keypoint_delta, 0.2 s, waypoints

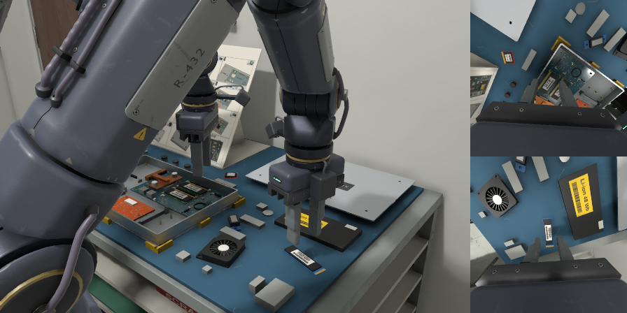R 102 370 573, 0 100 1, 84 -1 55, 33. L -74 354 801, -1 100 -1, -22 -1 -97, 43. Base. Camera 431, -1 39 92, 100 2 0

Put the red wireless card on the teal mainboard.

R500500500500500500500500501 L516503524527501500472501500 B500500500
